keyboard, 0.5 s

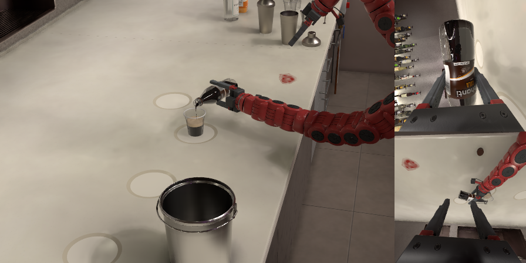R 307 725 1924, -53 82 23, -40 0 -92, 52. L 16 927 1955, -71 1 71, -5 100 -7, 59. Camera 1028, -2 49 87, 100 5 0

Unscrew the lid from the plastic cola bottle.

L> r1 w1 l1 x5
